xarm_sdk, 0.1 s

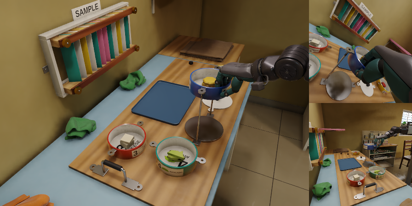R 602 -414 223, 23 -21 -95, 67 -68 31, 2, tips 15 40 121, 22 61 122, 4 53 122, -12 54 119, -27 61 108. Base. Camera 758 237 640, 7 -81 -58, -100 -7 -2
arm.set_servo_cartesian([601.7, -413.5, 222.8, 161.9, -0.9, 44.9])
arm.set_gripper_position(18)
arm.move_thumb(15.4, 40.2, 121.5)
arm.move_index(21.5, 61.1, 122.3)
arm.move_middle(3.8, 53.2, 121.7)
arm.move_ring(-11.9, 53.7, 118.8)
arm.move_little(-27.4, 60.5, 107.9)
base.move(0.0, 0.0, 0.0)

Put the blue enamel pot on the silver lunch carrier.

arm.set_servo_cartesian([600.3, -414.6, 218.8, 161.8, -0.4, 45.4])
arm.set_gripper_position(0)
arm.move_thumb(13.2, 55.6, 115.0)
arm.move_index(21.4, 55.1, 120.9)
arm.move_middle(4.3, 50.3, 120.3)
arm.move_ring(-11.8, 52.7, 118.4)
arm.move_little(-27.7, 59.0, 108.1)
base.move(-0.3, 0.0, 0.0)
